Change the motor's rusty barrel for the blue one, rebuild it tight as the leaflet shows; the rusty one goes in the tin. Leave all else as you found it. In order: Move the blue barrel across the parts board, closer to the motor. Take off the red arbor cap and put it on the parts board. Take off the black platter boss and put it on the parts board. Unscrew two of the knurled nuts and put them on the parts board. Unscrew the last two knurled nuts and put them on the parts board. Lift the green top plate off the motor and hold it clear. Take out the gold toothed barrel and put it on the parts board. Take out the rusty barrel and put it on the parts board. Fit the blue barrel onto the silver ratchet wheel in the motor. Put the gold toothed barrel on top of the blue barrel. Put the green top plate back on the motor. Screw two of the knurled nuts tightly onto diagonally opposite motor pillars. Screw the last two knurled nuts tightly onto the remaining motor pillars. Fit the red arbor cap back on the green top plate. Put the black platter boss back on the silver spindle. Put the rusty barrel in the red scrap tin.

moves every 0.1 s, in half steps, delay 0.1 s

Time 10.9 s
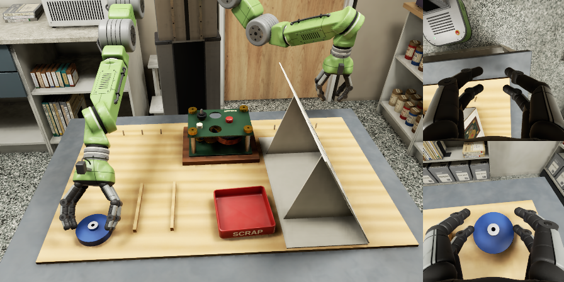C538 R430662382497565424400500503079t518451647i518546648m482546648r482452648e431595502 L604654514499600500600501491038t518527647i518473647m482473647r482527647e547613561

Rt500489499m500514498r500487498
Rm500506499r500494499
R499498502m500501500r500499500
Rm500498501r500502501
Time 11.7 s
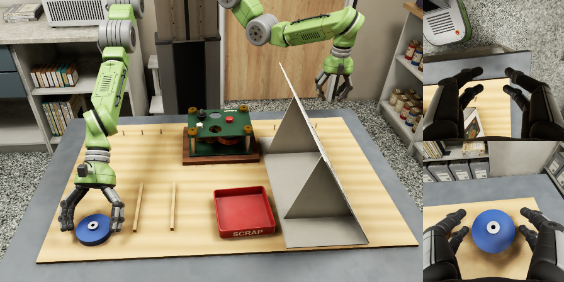C538 R430664382497565424400499503096t518444647i518556647m482557647r482443647e431595502 L604654514499600500600501491038t518527647i518473647m482473647r482527647e547613561

Rt500508500i500492500m500492500r500507500
R499498502t500511500i500488500m500489500r500511500
Rt500510500i500488500m500488500r500511500
Rt500506500i500488500m500488500r500511500
Rt500504500i500488500m500501500r500499500
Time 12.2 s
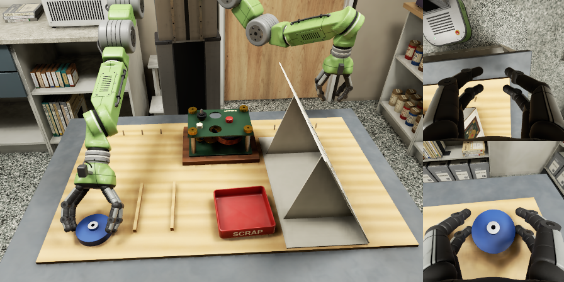C538 R430664382497565424400499503079t518452647i518547647m482549647r482451647e431595502 L604654514499600500600501491038t518527647i518473647m482473647r482527647e547613561

Rt500504500i500489500m500501500
Rt500506500i500495500
Rt500509500i500496500
Rt500503500i500494499m500494500r500506500
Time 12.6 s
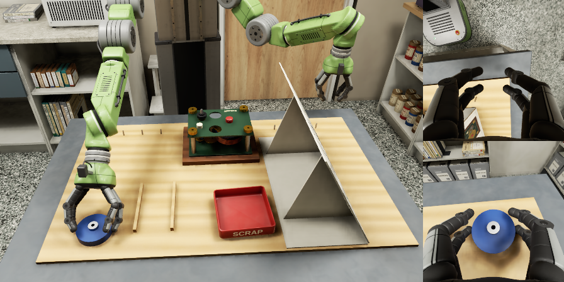C538 R430664382497565424400499503058t518459647i518534647m482548647r482451647e431595502 L604654514499600500600501491038t518527647i518473647m482473647r482527647e547613561

Rt500514497i500475493m500473497r500527497
Rt500527491i500458481m500452487r500548488
Rt500537484i500452470m500439475r500561476
Rt500525488i500469480r500561476
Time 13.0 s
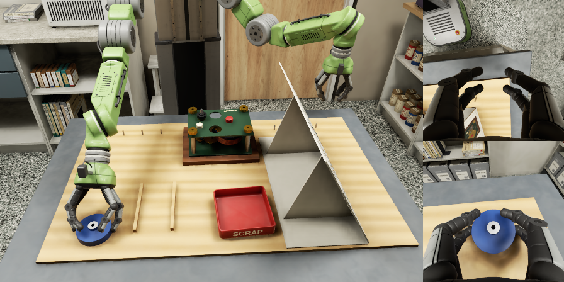C538 R430664382497565424400499503020t518476644i518512641m482546647r482453647e431595502 L604654514499600500600501491038t518527647i518473647m482473647r482527647e547613561

R499496504t500482507i500533514m500485500r500516500
R499486504m500482500r500519500
R499474502m500479499r500522499e500502506
R500456500m500475498r500526498e501504511
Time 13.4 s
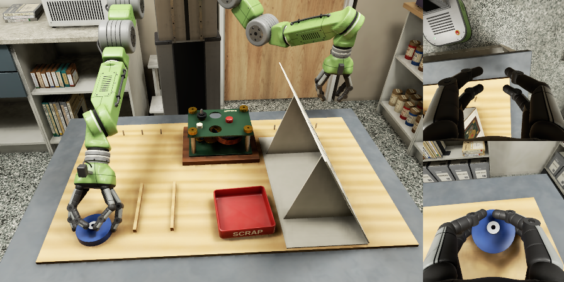C538 R430664382497565424400499503024t518476645i518515644m482546647r482453647e431595502 L604654514499600500600501491038t518527647i518473647m482473647r482527647e547613561

R499440502m500472497r500529497e500500513
R499420502i500502500m500470496r500531496e500492513
R499404502m500467495r500534495e501480511 Le501500498
R499398502m500464494r500536493
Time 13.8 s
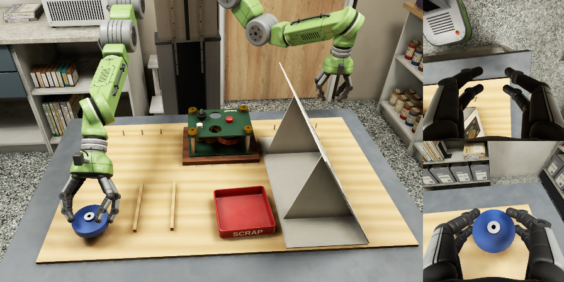C538 R429653382497565424400499503045t518469647i518530647m482546648r482454648e431596506 L604654514499600500600501491038t518527647i518473647m482473647r482527647e547613561

R501408503m500461493r500539492
R499424502m500459491r500541491
R500440500m500456490r500544489
R499464502m500454489r500546488
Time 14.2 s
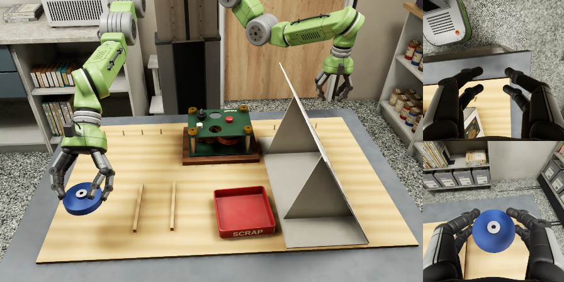C538 R430636382497565424400499503046t518469647i518531647m482546648r482454648e432591507 L604654514499600500600501491038t518527647i518473647m482473647r482527647e547613561

Rm500452487r500548486
Rm500450485r500550485
Rm500448484r500552484
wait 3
B495502500
